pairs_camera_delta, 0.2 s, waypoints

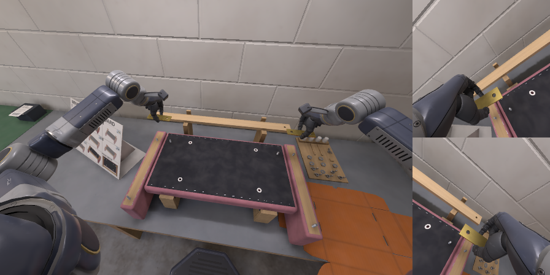R 375 -21 606, 0 67 75, 15 -74 66, 15, tips 16 26 125, 15 65 125, 7 45 63, -10 43 56, -22 42 51. L -204 -91 667, 0 67 74, -15 74 -66, 14, tips 15 -27 124, 16 -68 125, 6 -45 63, -10 -43 56, -22 -41 51. Base. Camera 740, 0 -67 -75

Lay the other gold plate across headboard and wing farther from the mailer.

R: position x=+0 y=+0 z=+0 rotation rx=+0.1 ry=-0.1 rz=+0.1 grip=-15 thumb thumb_x=+0 thumb_y=+12 thumb_z=-2 index index_x=+2 index_y=-12 index_z=-3 middle middle_x=+0 middle_y=+0 middle_z=+0 ring ring_x=+0 ring_y=+0 ring_z=+0 little little_x=+1 little_y=+0 little_z=+0 | L: position x=+1 y=+0 z=+0 rotation rx=+0.0 ry=-0.1 rz=+0.1 grip=-14 thumb thumb_x=+1 thumb_y=-10 thumb_z=-2 index index_x=+1 index_y=+10 index_z=-3 middle middle_x=+0 middle_y=+0 middle_z=+0 ring ring_x=+0 ring_y=+0 ring_z=+0 little little_x=+0 little_y=+0 little_z=+0 | base forward=-4 left=+2 turn_left=+1.3
